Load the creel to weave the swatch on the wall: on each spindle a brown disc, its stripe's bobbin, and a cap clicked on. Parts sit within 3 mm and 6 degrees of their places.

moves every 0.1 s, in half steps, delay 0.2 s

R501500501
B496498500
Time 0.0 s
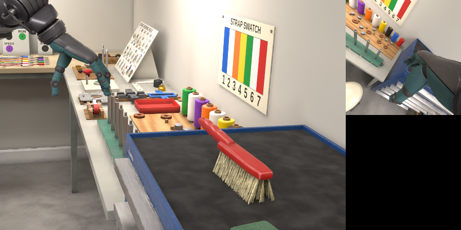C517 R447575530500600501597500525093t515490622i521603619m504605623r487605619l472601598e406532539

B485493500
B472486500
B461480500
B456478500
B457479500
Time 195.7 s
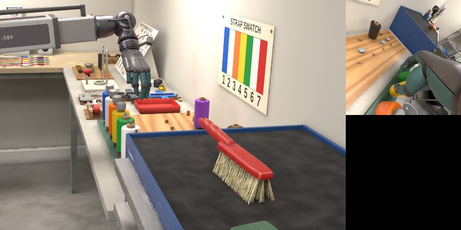C517 R478604638499600500544500410047t515517622i524579623m506579623r492531578l482532570e437554653

R589552499
R589554499500496497500
R589554502500496497500
R588554501
R586556499501496499500
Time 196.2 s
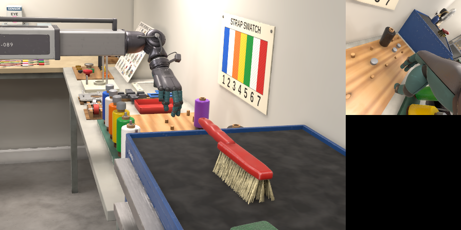C517 R503618638499600500547500412047t515517622i524579623m506579623r492531578l482532570e461566654

R582556501
R574554501499496499500
R554546501
R535538499
R516526499501500499500
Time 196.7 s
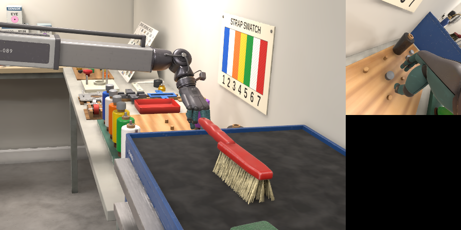C517 R525632638499600500550500413047t515517622i524579623m506579623r492531578l482532570e482578654

R504516499
R500508500
R500504500
hold
R501502499
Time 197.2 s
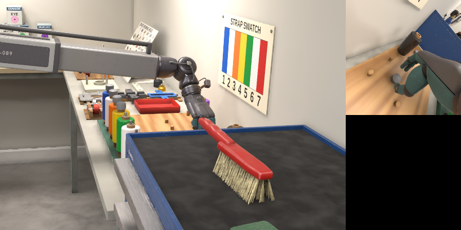C517 R528638638500600500550500413047t515517622i524579623m506579623r492531578l482532570e487584654

hold
hold
R500510500i500498500m500497500
R500522500t500504500i500495500m500494500
R500528500
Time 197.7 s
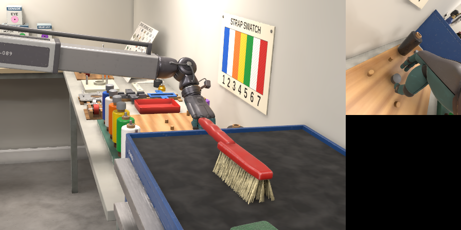C517 R528638638500600500550500413047t515517622i524579623m506579623r492531578l482532570e487585654

R500526500i500495500m500494500
R501518499t499503500i500495500m500494500
R501512499t499504500m500494500
Rt500504500i500496500m500494500
Rt500505500i500495500m500494500
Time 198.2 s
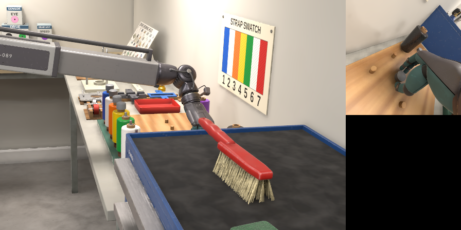C517 R528644638500600500550500413034t515521622i524571623m506570623r492531578l482532570e487590655

Rt500505500m500494500
Rt500505500i500495500m500494500
Rt500500499i500495500m500499499
Ri500495500
Rt500508498i500498500m500494498
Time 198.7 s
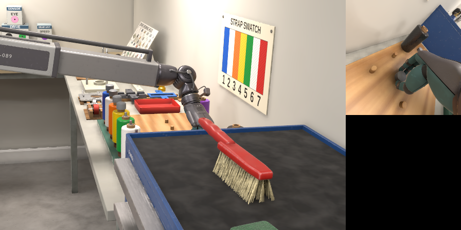C517 R528645638500600500550500413024t515525623i524565623m506564624r492531578l482532570e487591655

Rt501516496i499497499m500491497r500499497l501500498
R500492500i499497499r500499496l502499496
R497482497t502516496i499494499m499491497r500499496
R485470490500502500500t502516496i499493498m499490496r500499496l501499496
R468458484500506500500r500499496l501499496
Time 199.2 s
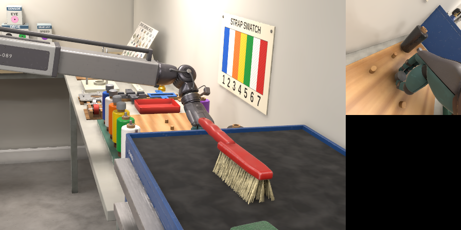C517 R528644638500600500550500413022t515526622i524564623m507563623r492530576l483531567e487590655

R448446475500512500500i499492498m500489496r500499496l501499496
R431440467499518501500t501517495r500499496l501500496
R424438462500522503500t501519494i499491498m499488495r500499496l501500497
R420438461500522503500t502521493i498490498m499487495r500499496l500500497
R420438461499522501500r500499496
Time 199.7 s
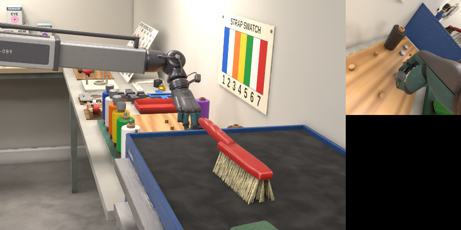C517 R514630632500600500540500408021t515527622i524564623m507562624r492529571l484530561e477579651

R420440461499524501500r500499496l500500498
R418440460500524503500r500500496l500501499
R417442458500522503500
R417442458499522501500
R418444460499524501500
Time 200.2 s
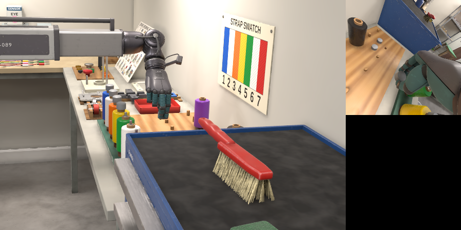C517 R492613622500600500520500402021t515527622i524564623m506562624r492528566l483530557e460564643

R421450462500522503500
R427456465500518503500r500501498l501500500
R444474471497512503500
R463492480
R482506490
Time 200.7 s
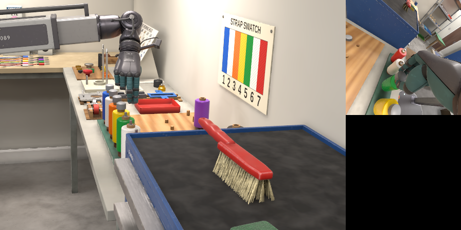C517 R470599611499600500501500400021t515527622i524564623m506562624r492528565l483531557e443552635

R496514496
R503512500
R503506500
hold
hold
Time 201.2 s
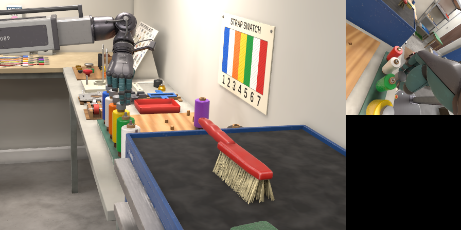C517 R466601610499600499500499400021t515527622i524564623m506562624r492529565l483531557e439553633

R501512501496500499500
R500524503493500499500
R500528503496500499500
R500526500t501520494m499487494r499500498
R501520499
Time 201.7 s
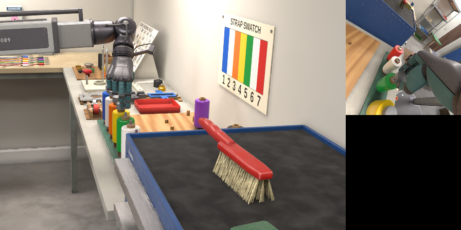C517 R466605610499600496500496400021t515527622i524564623m506562624r492529565l483531557e439556635

R503514500
R503516500t500515496i499494499m501490496
R501516499
R501510499i499493498
hold
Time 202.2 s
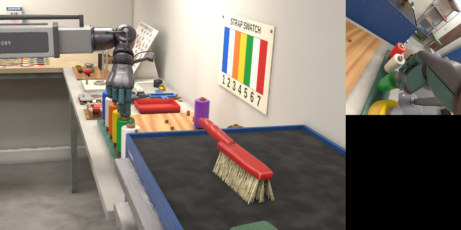C517 R466610610500600496500496400021t515526622i524564623m506562624r492529564l483531556e438561635

Rt500517495i499493498m499489495
Rt501519494i499492498m499488494
Rt501515496i499494499m499491496r500500499
Rt500505499i499498500m500497499l500500501
R500506500t500499500i500501500m500500501r499500500l499500500
Rm500501500r499500500l501500500
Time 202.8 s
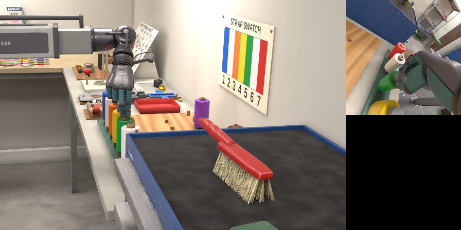C517 R466610610500600496500496400021t515526622i524564623m507562623r492529564l483531556e438562635

R503504500t500499500i500501500r500500499l501500500
Rt500499500m500501500r501500500l501500500
Rt500497500i500504500m500503500
Rt500494500i500509500m500509499r500500503l500500502
R501498499t500492500i500512500m500514499r499499505l500500508
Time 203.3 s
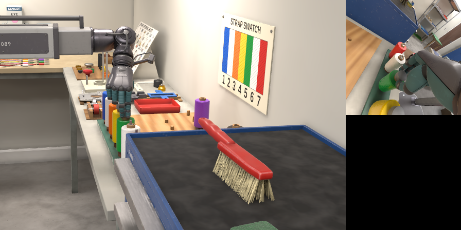C517 R466611610500600496500496400025t515525622i524566623m507564624r492528565l483531556e438562635

R501482499t500492499m500513499r499502509l500500507
R500468500t501496500m500507500l499501509
R500468506r500501504l500501506
R501474516503500500500t500501500r500501503
R501486530506500500500r500501503l500501502
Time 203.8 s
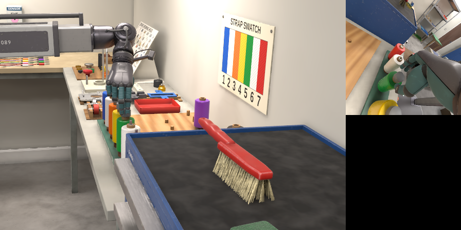C517 R466607610500600496500496400047t515516622i524578623m507579623r492530573l483531564e438559635

R501498541506500500500l500501502
R501506535r500501502l500501502
R503512520503500500500l500501503
R501518507l500500502
R501520501
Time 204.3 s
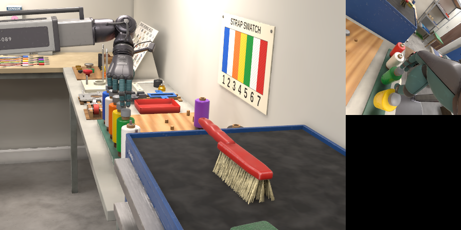C517 R466604618500600499500499400047t515516622i524578623m507579623r492531577l482532568e438556640

R501524501l500500501
R503530500
R503530500i499500499
Rm499501501
Rm499501502
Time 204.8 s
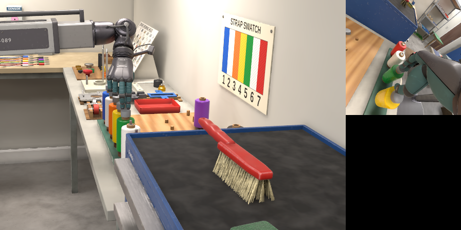C517 R466606619501600497500497400046t515517622i524578623m507578622r492531578l482532570e438558642

hold
R500524500
R500510500m499501503
R503490500
R509470497m499501503
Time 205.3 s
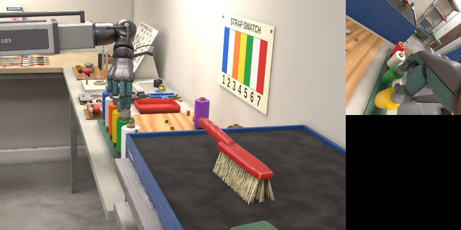C517 R466606619500600496500496400047t515517622i524579622m506578621r492532578l482532570e439559642

R518456493506498500500m500500501
R541470488503492500500m501499499
R565494484500486500500
R584516480500482500500
R592532477501478499500
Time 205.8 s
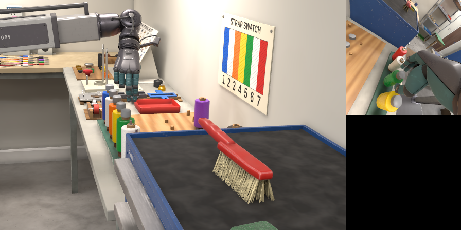C517 R473599617500600500504500400047t515517622i523579622m506579624r492532578l482532570e442552640

R594542475501476499500
R592546477499476499500
R591550478499476499500
R589550477500476497500
R588552478500476497500
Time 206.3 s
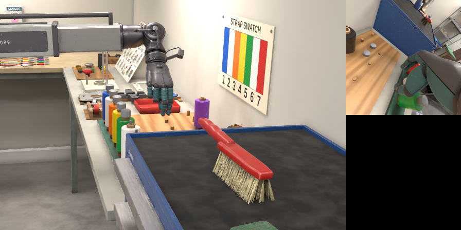C517 R497609611499600500525500403047t515517622i523579622m506578623r492532578l482532570e461559634

R588554478500476497500
R586554480501476499500
R584554480501476499500
R579556478499478499500
R575554482499480499500
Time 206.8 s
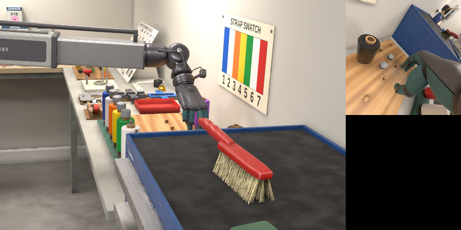C517 R521623605499600501546501411047t515517622i523579622m506578623r492532578l482532570e479571627

R557548486500486497500
R534538492
R516528496
R506516500
R500508500500498500500
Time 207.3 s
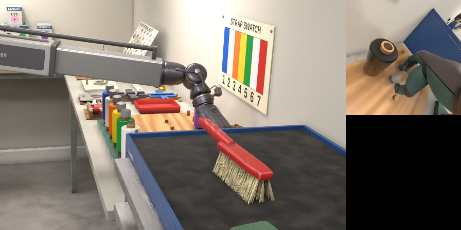C517 R536636602500600500557500418047t515517622i523579622m506578623r492532578l482532570e492582621

R500506500
hold
hold
hold
R500512500t500502500i500497501m500496500
R500524500t500504500i500495501m500494500
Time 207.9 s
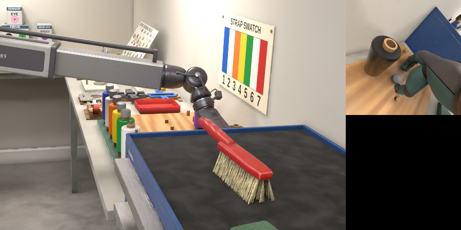C517 R537638602500600500557500418047t515517622i523579622m506578623r492532578l482532570e493585621

R500528500
R500524500t500503500i500495500m500494500
R500518500t500503500i501493500m500494500
R500512500t500503500i501491500m500494500
R500506500t500504500i500492500m500494500
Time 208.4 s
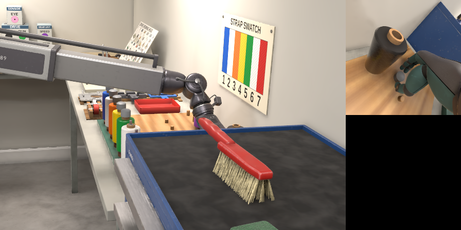C517 R536643602500600500557500418037t515520622i523574623m506572623r492532578l482532570e493589621

R500502500t500504500i500492499m500494500
Rt500504500i500493499m500494500
Rt500499500i500497500m500494500
Rt500506499m500498499r500500499
Rt501514496i499496499m500495497r500499496l501500497
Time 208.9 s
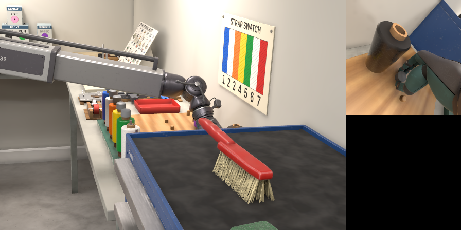C517 R536645602500600500557500418024t515524622i524563623m506563624r492532578l482532570e493591621

Rt502522493i498492498m499493496l502499496
Ri498491497m499490495r500499496
R500492500t502520494i498489497m499489495r500499496l502499496
R499482499500502500500r500499496l501499496
R484468496500504500500i499490498r500499496l501499496
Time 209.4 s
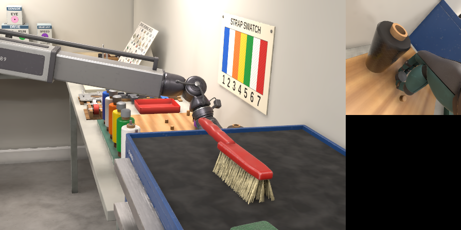C517 R536645602500600500557500418021t515526621i524562623m506563623r492531575l483531567e493591621

R466458494500508500500r500499496l501499496
R445448490500516500500r500499496l501500496
R428440487499524501500m500490496r500499496
R418436485499528501500r500499496
R414436484499530501500r500499496l500501498
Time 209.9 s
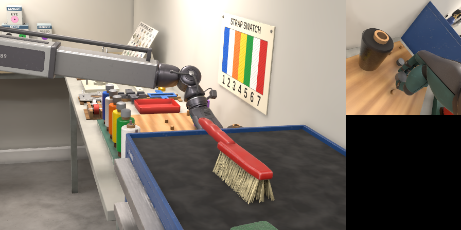C517 R529636600500600500551500414021t515525622i524561623m506562623r492529570l484530560e487583621

R411438484499532501500
R414440484499530501500
R414440484499530501500r500500497
R412440482500530503500
R410440482500530503500
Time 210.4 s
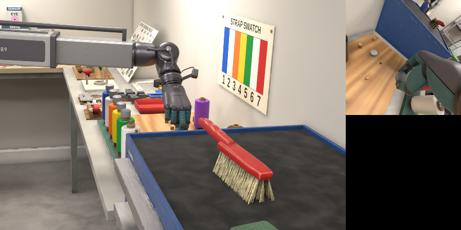C517 R505618596500600499526499403021t515525622i524561623m506562623r492528566l483531557e469568621

R412444482499530501500
R417450484497528503500
R424458485499524504500
R444476488500516503500
R462492493
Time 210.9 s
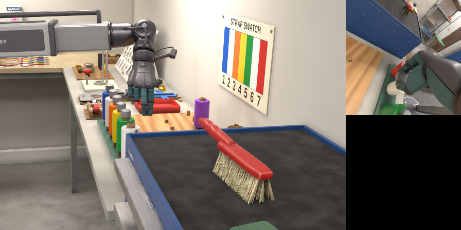C517 R481602591500600498498498400021t515525622i524561623m506562623r493528564l483531557e453555619

R482506496
R496512499
R501512499
R503506500
hold
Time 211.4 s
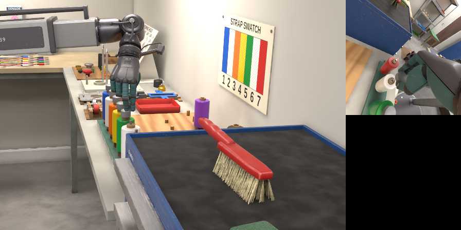C517 R471600590499600498491498400021t515525622i524561623m506562623r493528564l483531557e446553618

hold
hold
R503514500
R504528499
R504528499
R501526499
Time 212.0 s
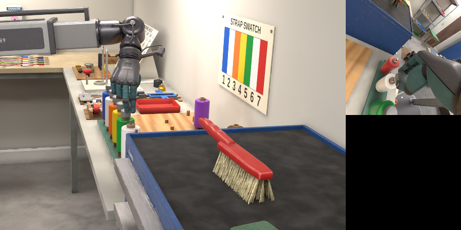C517 R472602590499600498491498400021t515525622i524561623m506562623r493528564l483531557e446555618

R500520500
R501514501
R503514500
R501514499
R500510500
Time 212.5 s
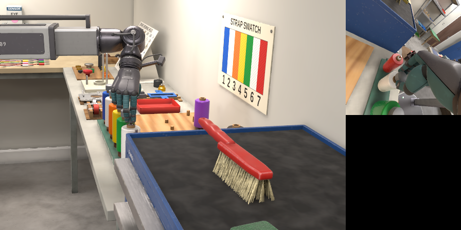C517 R472609590499600498491498400021t515525622i524561623m506562623r493528564l483531557e446560618

Rt503521493r499501498
hold
hold
R503504500t501511497i499496499m500495498r500500499
Rt499500500i500499500m500499500r500499500
Rt500499500i500501500m500501500
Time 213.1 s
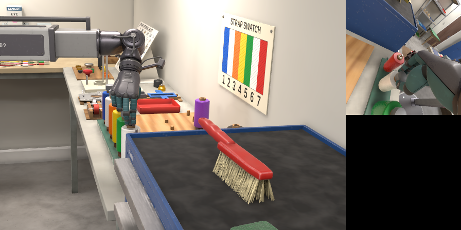C517 R472610590499600498491498400021t515526622i524561623m506562623r492529564l483531557e446561618

hold
R500504500t501500500i500501500m500501500
Rt500499500i500501500m500501500
Rt500495500i500506501m500506500r500501500l500500501
R503498500t500492500i500514500m500511500r500500503l500500502
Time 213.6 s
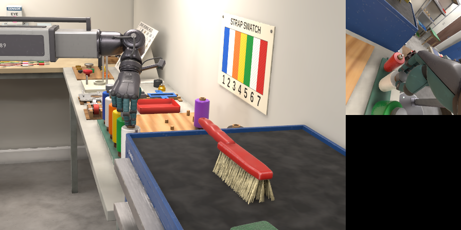C517 R472611590499600498491498400024t515523622i525562623m507564623r492528565l483531557e446562618

R503482500t500490500i499515500m500513500r499502507l500500509
R501468501t500494500i499513500r499501507l500500506
R500466506t500498500i500506499l499501509
R501472516501500499500t500501500r500501503
R503484531t500503500i500499499r500501503l500501506
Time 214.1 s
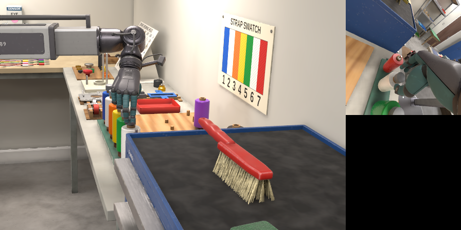C517 R472607590499600498491498400048t515514622i524578624m507577623r492529571l483531563e446559618

R502496542503500500500t500502500r500501503
R504506535r500501503
R503512523501500499500l500501502
R501518510
R501520501
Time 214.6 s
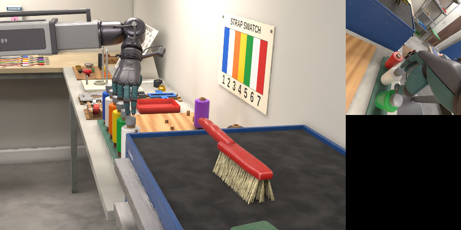C517 R472604598499600500491500400047t515516622i524579623m507578623r492530577l482532569e446556624

R501524499
R503530500m500501501
R501530501m499502501
R501528501m499503502
hold
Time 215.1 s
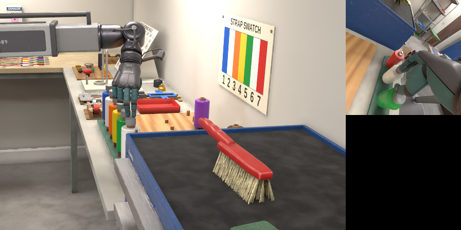C517 R472606599501600497491498400046t515516622i524578623m507577621r492531578l482532570e446558625

hold
R500508500m499503503
R503490500
R509468497m499503503
R520454495506496500500m500501500
